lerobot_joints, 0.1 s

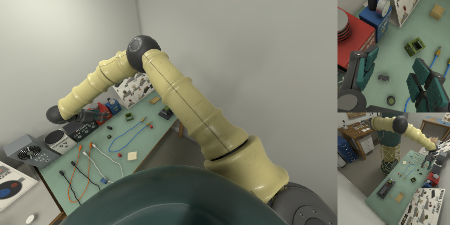R joints 109 -18 61 84 82 86 134, 690 305 921, 54 -37 -76, -55 -84 2, 62. Torso joints 642. Base. Camera 127 -18 1488, 64 -15 -75, -23 -97 0
{"j1.pos": 108.7, "j2.pos": -17.9, "j3.pos": 61.0, "j4.pos": 84.1, "j5.pos": 82.1, "j6.pos": 86.3, "j7.pos": 133.6, "grip.pos": 56, "t1.pos": 641.8, "forward.pos": 0.0, "left.pos": 0.0, "turn_left.pos": 0.0}

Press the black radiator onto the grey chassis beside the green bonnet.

{"j1.pos": 105.2, "j2.pos": -18.1, "j3.pos": 62.1, "j4.pos": 83.0, "j5.pos": 78.3, "j6.pos": 88.0, "j7.pos": 133.9, "grip.pos": 56, "t1.pos": 642.6, "forward.pos": 0.0, "left.pos": 0.0, "turn_left.pos": 0.0}
